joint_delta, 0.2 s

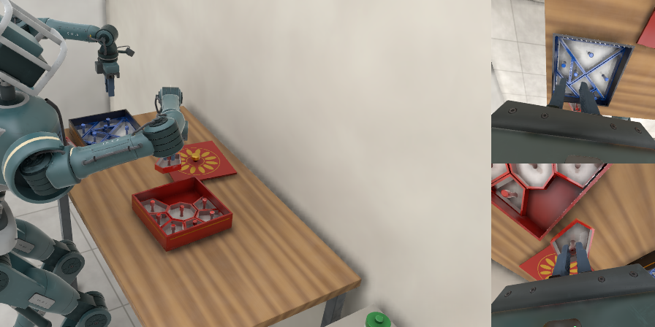R joints 112 25 -107 95 -71 80 3, 464 -77 129, 1 1 -100, -89 46 0, 13. L joints 133 63 -124 107 -71 90 32, 419 330 176, 0 0 -100, -9 -100 0, 26. Torso joints 302. Base. Camera -184 -1435 1103, 48 69 -55, 85 -52 9

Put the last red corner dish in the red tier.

R493578497494480525253487 L500500500500499500500500 B500500500
